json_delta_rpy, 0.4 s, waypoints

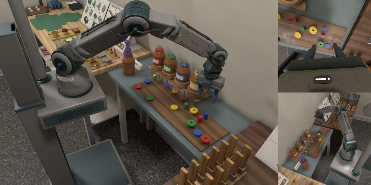R 586 -332 174, 0 0 -100, 46 -89 0, 60. Base. Camera -25 -903 816, 34 72 -61, 90 -44 -2

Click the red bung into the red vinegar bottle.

{"arm": {"position": {"x": -66.7, "y": -107.4, "z": -107.0}, "rotation": {"roll": 0.0, "pitch": 0.0, "yaw": 10.5}}, "base": {"forward": 0.1, "left": 0.0, "turn_left": 0.0}}
